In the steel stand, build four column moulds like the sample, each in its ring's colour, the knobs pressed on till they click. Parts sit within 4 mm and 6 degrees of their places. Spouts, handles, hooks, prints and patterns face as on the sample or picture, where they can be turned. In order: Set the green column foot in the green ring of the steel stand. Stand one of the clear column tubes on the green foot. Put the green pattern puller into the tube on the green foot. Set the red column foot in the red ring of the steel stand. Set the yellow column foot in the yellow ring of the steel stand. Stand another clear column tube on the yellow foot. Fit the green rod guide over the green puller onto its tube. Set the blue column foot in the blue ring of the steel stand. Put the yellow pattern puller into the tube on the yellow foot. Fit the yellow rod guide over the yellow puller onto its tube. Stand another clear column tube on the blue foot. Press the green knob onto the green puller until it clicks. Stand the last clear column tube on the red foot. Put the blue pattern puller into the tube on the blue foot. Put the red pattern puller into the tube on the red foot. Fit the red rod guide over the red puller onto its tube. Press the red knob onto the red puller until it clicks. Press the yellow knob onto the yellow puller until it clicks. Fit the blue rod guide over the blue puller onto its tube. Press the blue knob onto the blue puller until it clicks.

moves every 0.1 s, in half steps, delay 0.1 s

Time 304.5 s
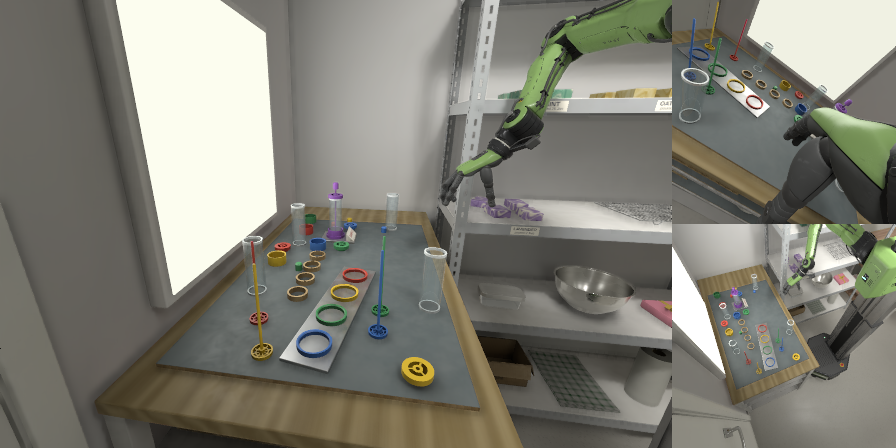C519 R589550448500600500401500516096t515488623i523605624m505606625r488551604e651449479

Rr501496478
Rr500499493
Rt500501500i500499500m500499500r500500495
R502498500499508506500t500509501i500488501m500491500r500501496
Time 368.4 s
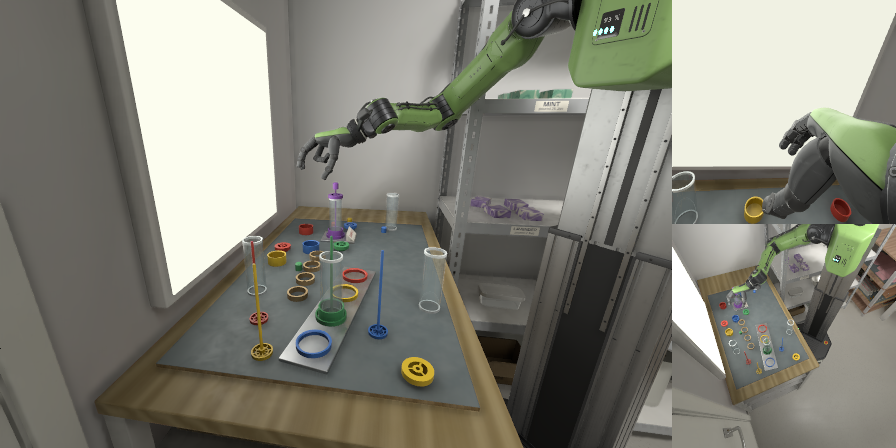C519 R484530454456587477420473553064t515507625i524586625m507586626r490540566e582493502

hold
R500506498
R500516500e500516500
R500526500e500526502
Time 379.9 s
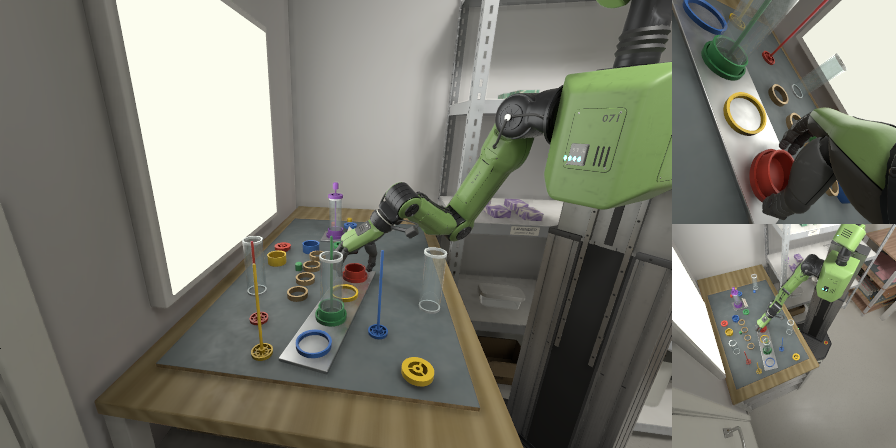C519 R512592431494596526402499479064t515507624i524586626m507587626r490541563e589572470

R487446505498518500500
R462446517498526502500r500499502
R437460528495532505500
R417474536494532507500
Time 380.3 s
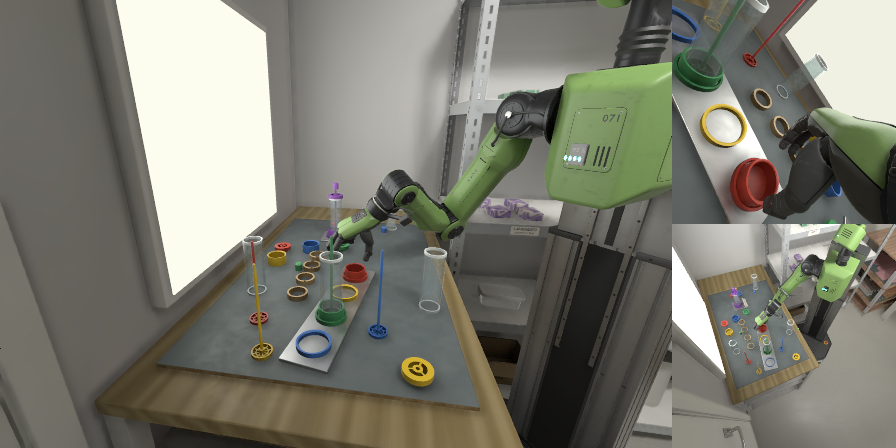C519 R506582433496597525400498494064t515507624i524586626m507587626r490540566e578569468

R408484540496530507500
R408490542495530505500
R412494543491532504500
R418498540489532504500
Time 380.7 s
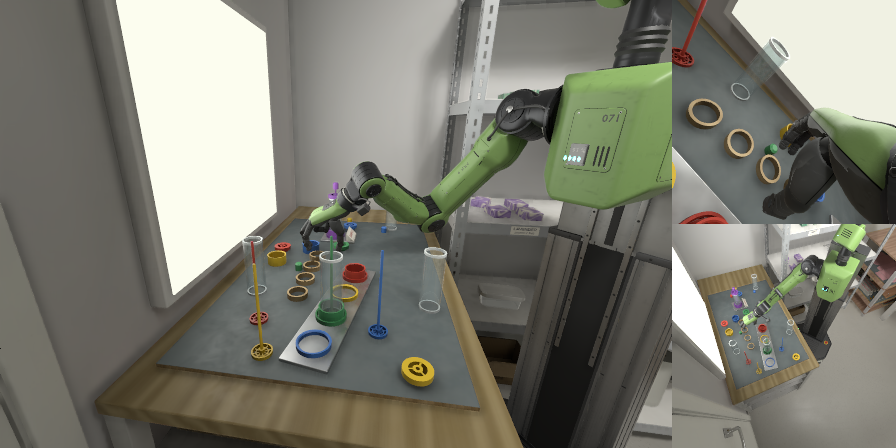C519 R487579442499598521402495519064t515507624i524586626m507587626r490540566e565563466

R425502536487532502500
R434504533485532501500
R436506532485532503500
R434512535485530503500
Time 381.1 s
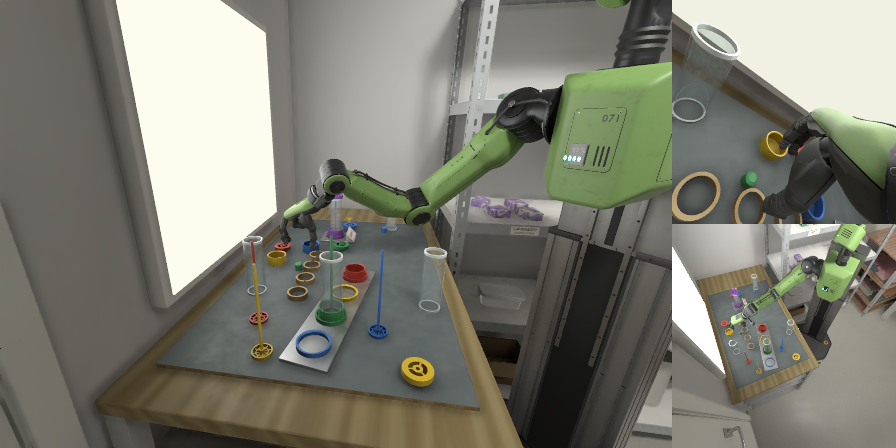C519 R471579449502599511410497543064t515507624i524586626m507587626r490540566e555556462

R432520535485528503500
R443538529487518503500
R461552521493506505500
R482536510
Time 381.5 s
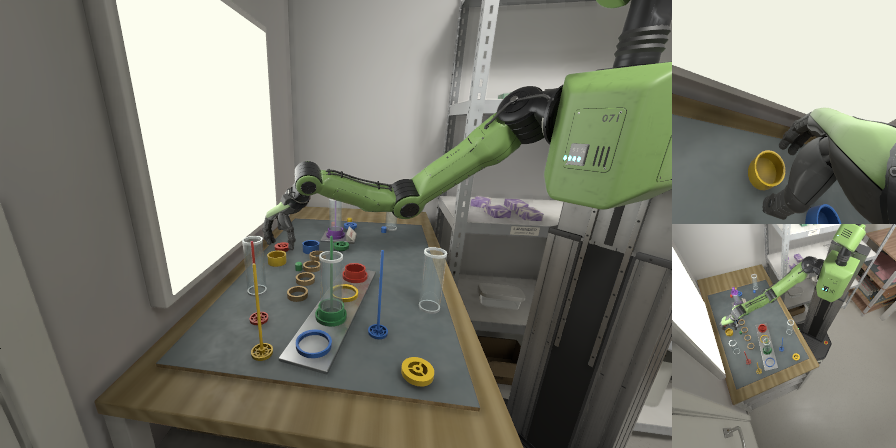C519 R457586455502600501419501558064t515507624i524586626m507587626r490540566e548551458

R495512503500500502500
hold
hold
R500510500502498502500t500504500i500496500m500496500
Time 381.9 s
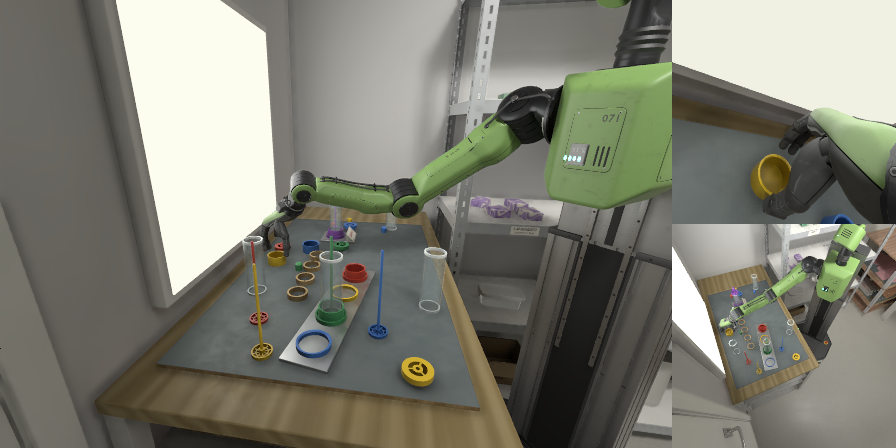C519 R456589456501600500419501558064t515507624i524586626m507587626r490540566e548551458

R500518502502496502500t500505500m500495500
R500520500i500495500m500495500
R500518498500498500500t500504500i500495500m500494500
Rt500504500i500495500m500494500
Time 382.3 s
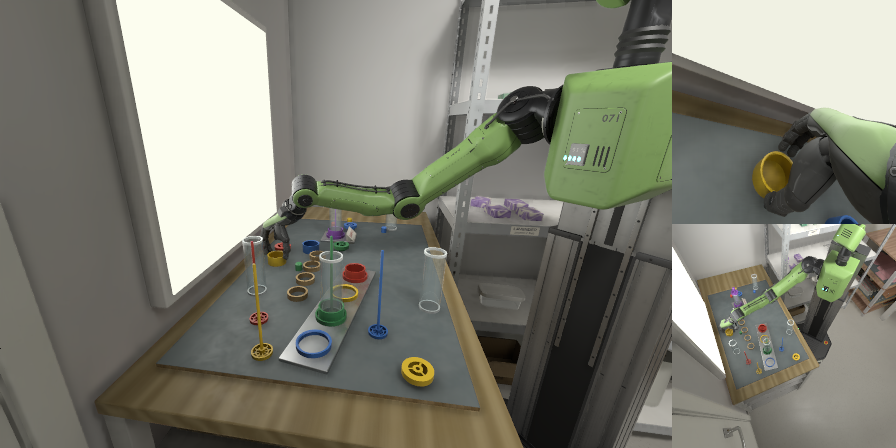C519 R456592456500600500417500556055t515511624i524581626m507582626r490540566e549552458

Rt500504500i500495500m500494499
R500500500t500499500i500495500m500499499
Rt500503500i500498500m500498499
Rt501511499i499496499m500495499r500501498
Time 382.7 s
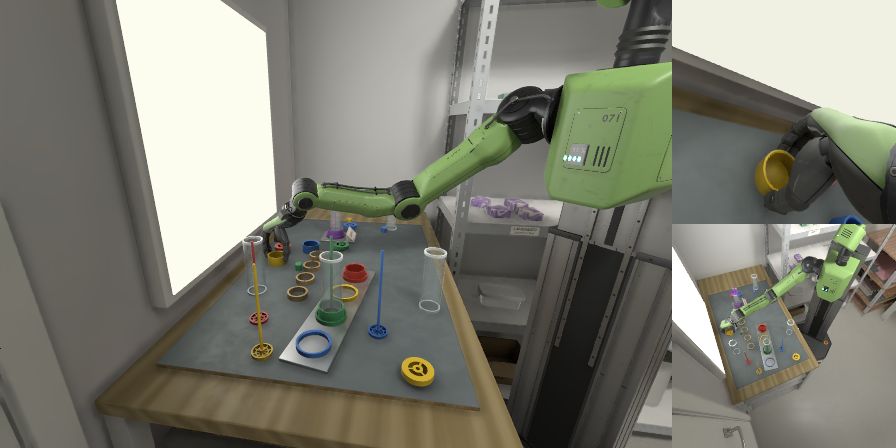C519 R456593456500600500417500556050t515512625i524577626m507578625r490540566e549552458

Rt501519498i499494499m500492499r500500497
Rt501519497i499493498m500492498
Rt501519497i499491499m499490498r500500497
R502496498r500500497
R506472493500502500500
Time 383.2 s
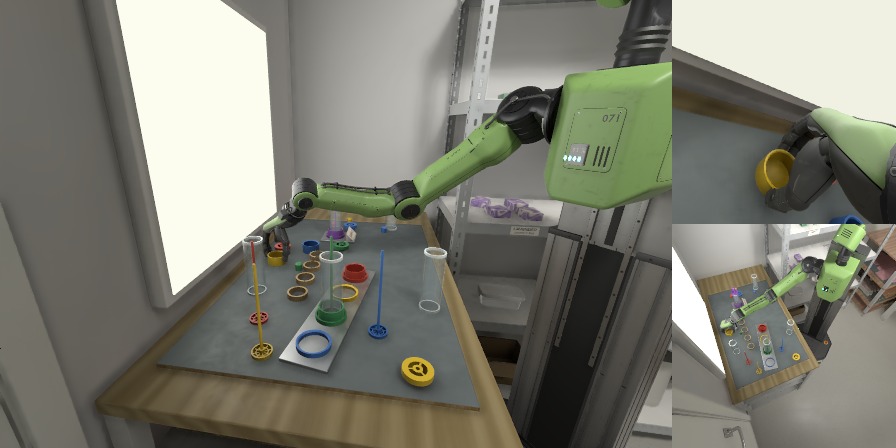C519 R456593456500600500417500556048t515514624i524577625m506577625r490540562e549552458

R513448486r500500497
R534444466502498500500
R556456446502490500500
R568470436502484498500t500518497r500501497
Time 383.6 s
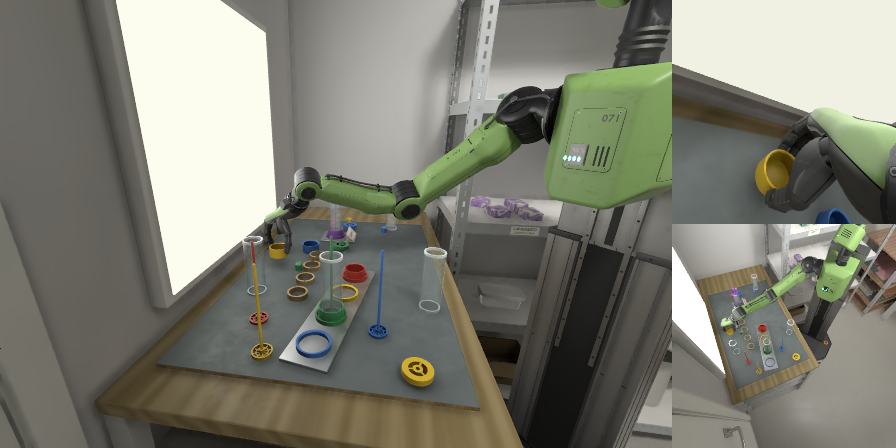C519 R461583450499600501417499555048t515514624i524577626m506577625r490540559e552555459

R571480433502478498500
R572488429502474498500
R570492429500474498500r500501499
R570494429498472498500
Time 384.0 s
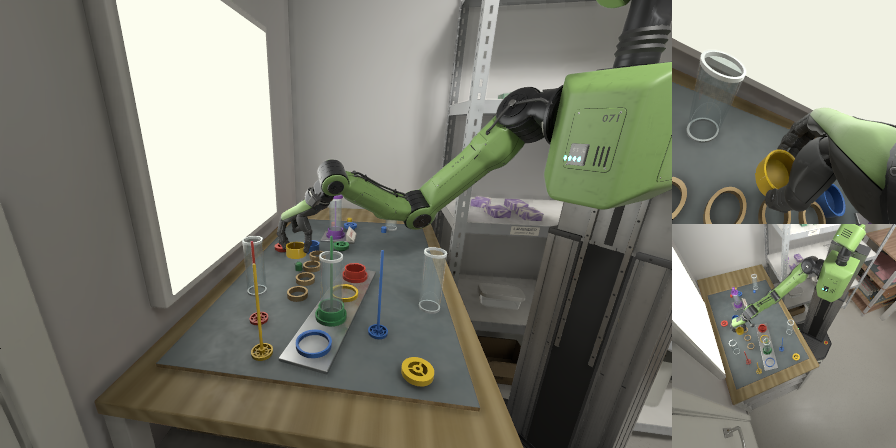C519 R477579436499600503409498540048t515514624i523577626m506577625r490541557e560562458

R572494429498472498500
R572498429496470497500
R572502429496468497500
R569510432496468497500
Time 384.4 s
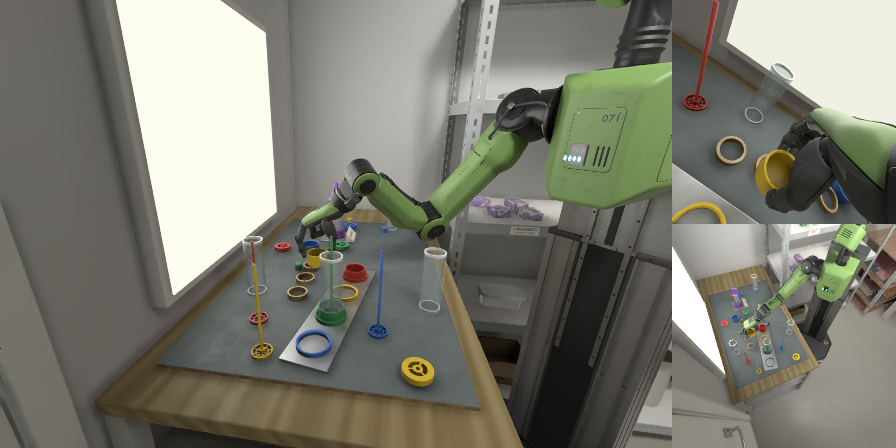C519 R492578421499600501402499519048t515514624i523577626m506577625r490542556e569569453

R562520437496468497500
R546540454498474498500
R528552471498480500500
R513536486
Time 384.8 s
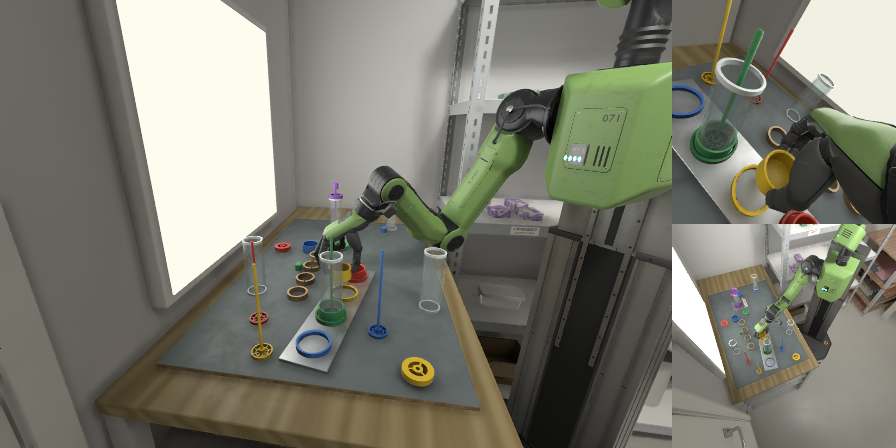C519 R504584410500600500400500498048t515514624i523577626m506577625r490542556e580575449

R503512495
R500502498500500498500
R500500498
R500500498500500500500
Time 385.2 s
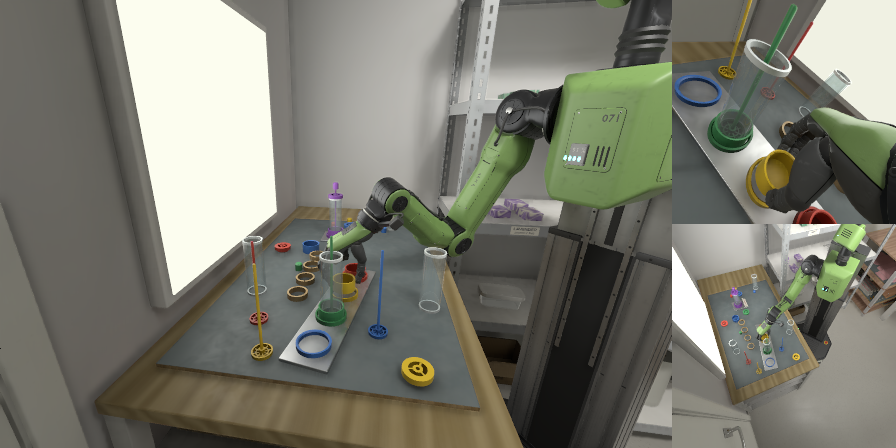C519 R505587409501600500400501495048t515514624i523577626m506577625r490542556e581576449

hold
hold
R502502500502496502500
R502506500501494504500
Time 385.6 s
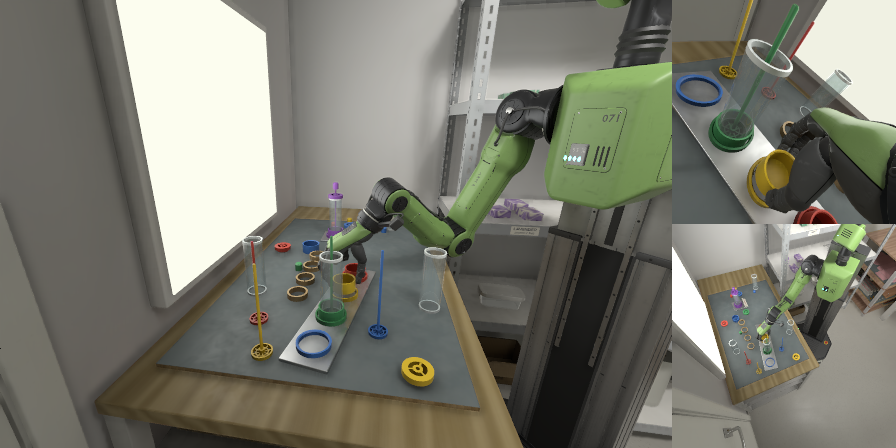C519 R505588409500600500400500494048t515514624i523577626m506577625r490542556e581576449

R502510500502496502500
R502514500
R500516500500498500500
R500516500
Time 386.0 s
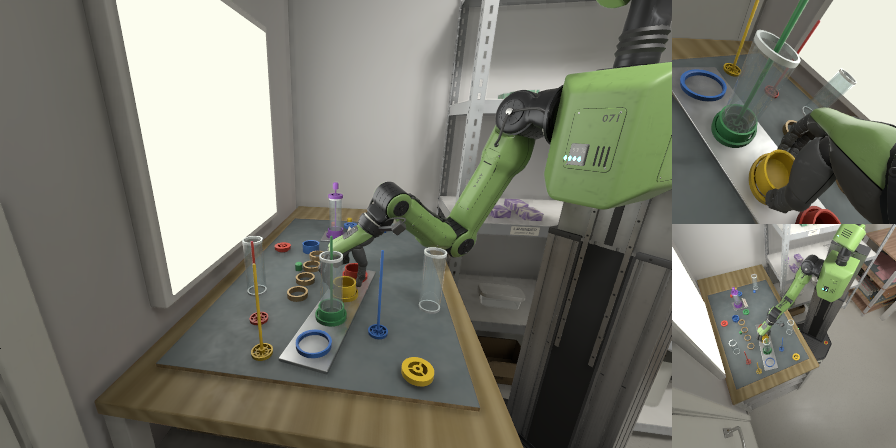C519 R505591409499600500400499492048t515514624i523577626m506577625r490542556e583576450

hold
R500502500
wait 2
Rt500509499i500495499m500495499
Rt500501500i500501500m500500501
Rt500499500i500502500m500502500
Rt500498500i500503500m500503500
Rt500497500i500504500m500504499
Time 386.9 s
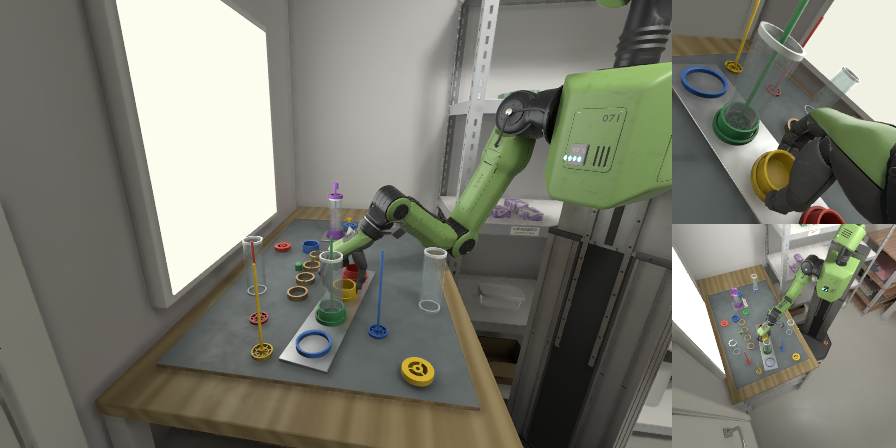C519 R505592409499600500400499491051t514512624i524578626m506579626r490542556e584577450

Rt500493500i500508500m500507500r500499502
Rt500495500m500506500r500499505
Rt500498500r500498507
Ri500501500
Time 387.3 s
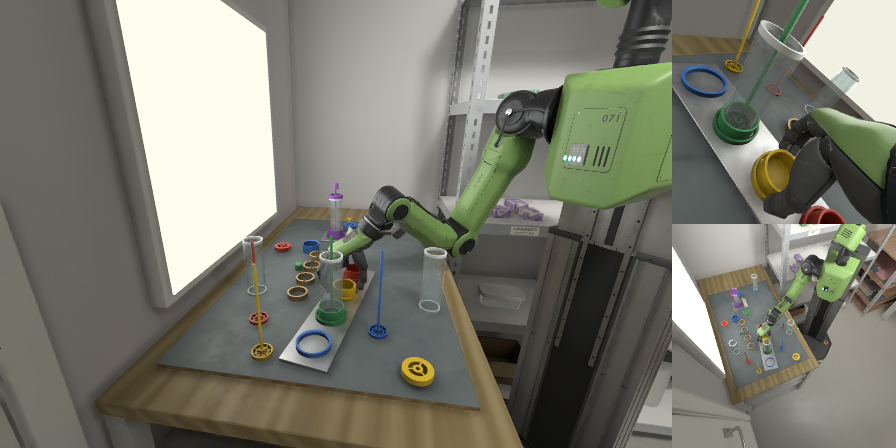C519 R505592409499600500400499491064t514507624i524586626m506586626r490541559e584577450

Rr500499505
R498482500r500500503
R496450499500504500500t501500500
R484424501502508502500
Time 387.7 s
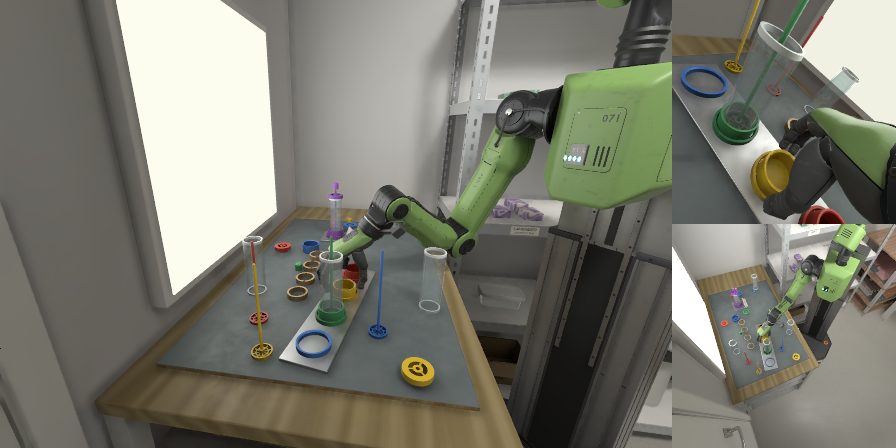C519 R505589409499600501400499492064t514507624i524586626m506586626r490540565e581576449

R465412503502508502500
R444416505503508505500
R427426507505506505500
R414438509504508503500
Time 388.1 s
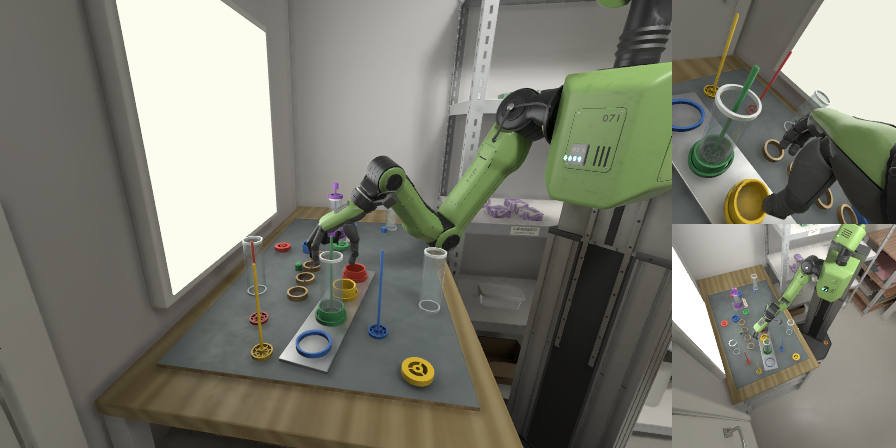C519 R495571410496600502400496498064t515507624i524586626m506586626r490540566e565568444

R406448509502510500500
R401458512500512498500
R400464512497514495500
R400470512495514495500
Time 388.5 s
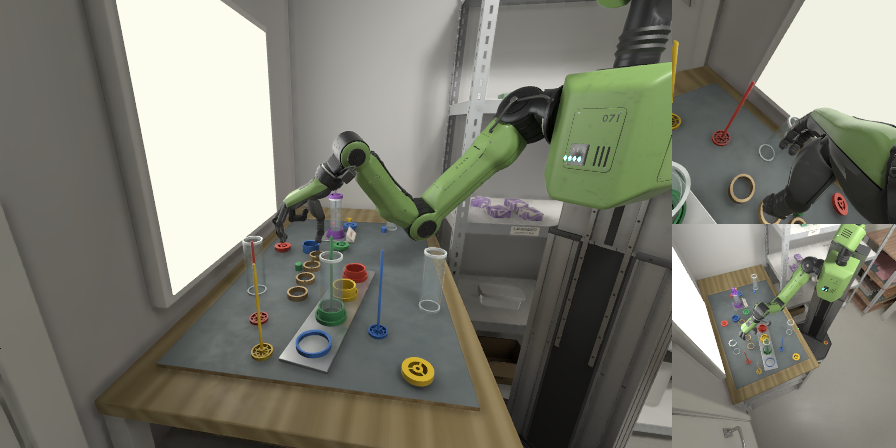C519 R475560412498600503400497506064t515507624i524586626m506586626r490540566e548555439

R397478514495512497500
R409498514496508499500
R431526510498502502500
R458536506
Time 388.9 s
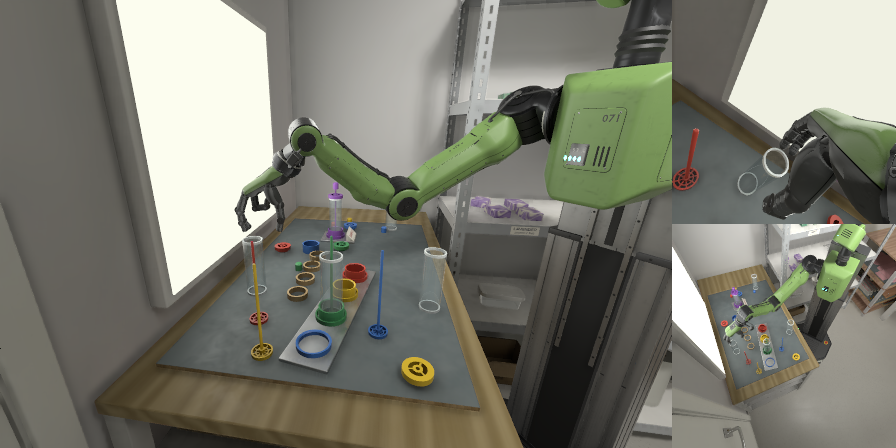C519 R454557415501600500401501513064t515507624i524586626m506586626r490540566e539542435

R485522503
hold
hold
hold
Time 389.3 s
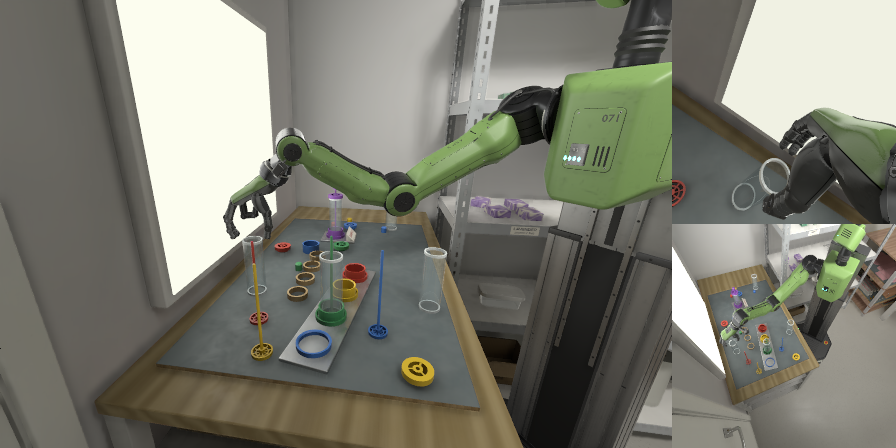C519 R451561415500600500401501513064t515507624i524586626m506586626r490540566e539542435

R500514500t500505500i500496500m500495500
R500528500
R502534500t500505500i500496500m501495500
R502530500500498500500t500504500i500495500m501495500
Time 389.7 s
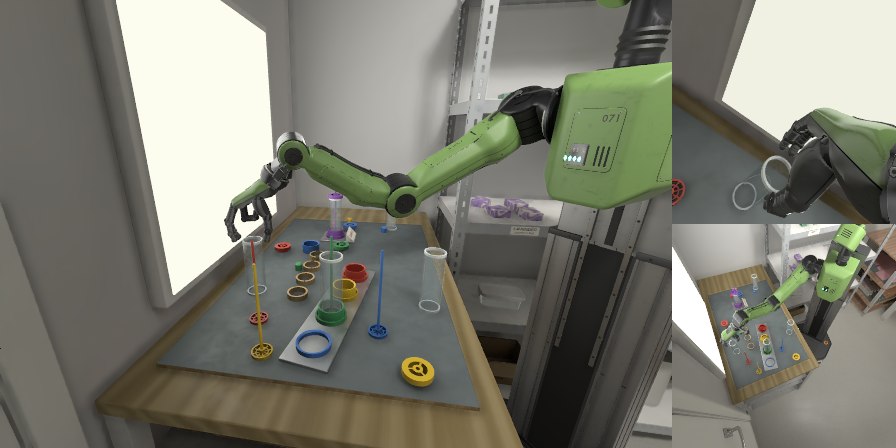C519 R451565415500600500401500513056t515511624i524583626m506582626r490540566e540544436

R500518500t500504500i500495500m500495500
Rt500504500i500495500m500494500
Rt500504500i500495500m500494500
Rt500504500i500495500m500494500
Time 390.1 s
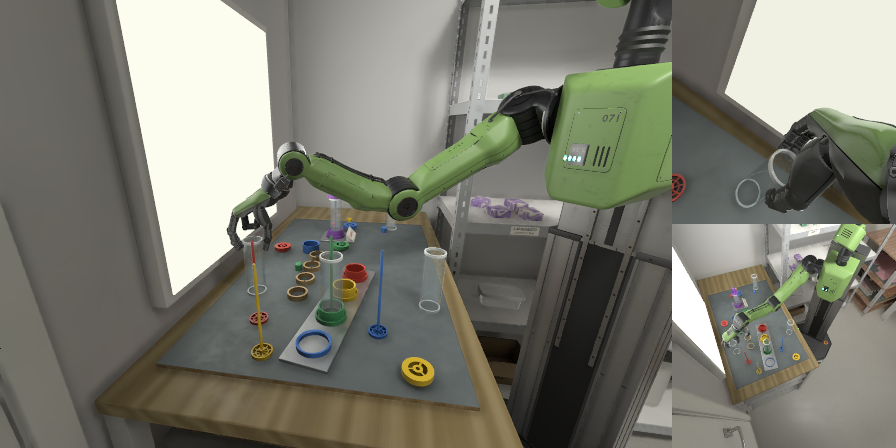C519 R451568415500600500401500512046t515515624i524577626m506576626r490540566e541545436

Rt500504500i500494500m500494500
Rt500499500i500494500m500499500
R500500500500500500500t500505499i500497499m500497498
Rt501519497i499493498m500492497r500500498
